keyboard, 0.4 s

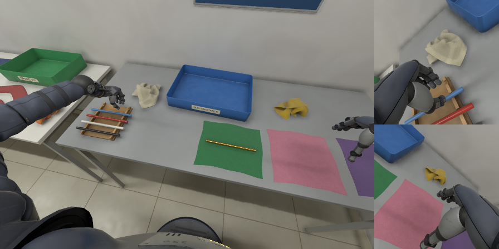R 505 417 254, 0 100 0, 22 0 98, 96, tips 15 -12 123, 21 106 124, 4 106 125, -13 107 122, -28 104 102. L -344 547 555, 0 100 -1, -22 -1 -98, 24, tips 15 -28 124, 21 -66 126, 4 -66 125, -12 -66 121, -28 -68 109. Base. Head 10 52. Camera 649, 0 79 61, 100 0 0

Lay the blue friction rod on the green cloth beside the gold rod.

L> a62 f31 w14
